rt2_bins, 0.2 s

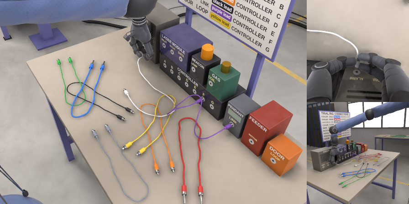R 917 -134 45, 9 -2 -100, 22 98 0, 3, tips 0 -15 159, 15 9 160, -15 13 161. Base. Camera 93 -925 874, 53 47 -70, 66 -75 0

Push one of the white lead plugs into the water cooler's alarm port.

0 131 128 128 128 128 128 255 128 128 128 128 128 128 128 128 128 128 128 128
